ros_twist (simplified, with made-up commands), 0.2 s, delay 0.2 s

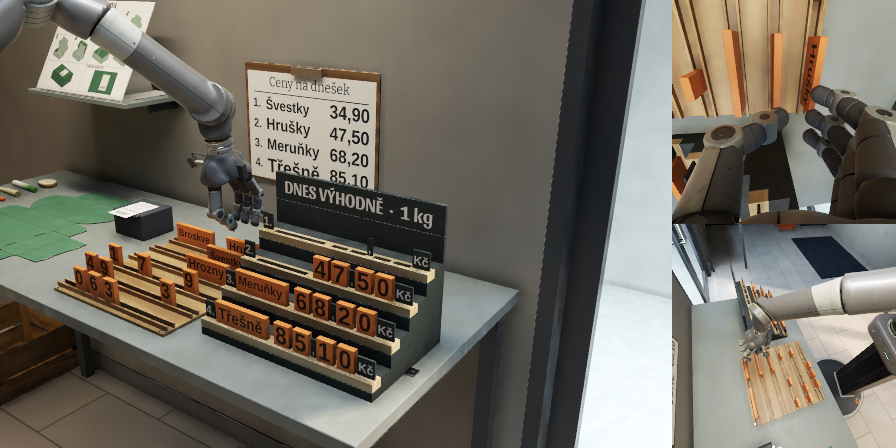R 705 -24 998, 16 4 -99, 96 24 16, 19, tips 0 -6 173, 30 39 178, 0 36 178, -30 37 178. Camera -56 -1275 1517, 61 71 -34, 76 -65 0

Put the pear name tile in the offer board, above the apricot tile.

twist: {linear: {x: 0.063, y: 0.055, z: -0.097}, angular: {x: 0.02, y: -0.03, z: 0.00}}
gripper: {position: 0.019}
thumb: {thumb_x: 0.000, thumb_y: 0.000, thumb_z: 0.000}
index: {index_x: 0.000, index_y: 0.000, index_z: 0.000}
middle: {middle_x: 0.000, middle_y: 0.000, middle_z: 0.000}
ring: {ring_x: 0.000, ring_y: 0.000, ring_z: 0.000}
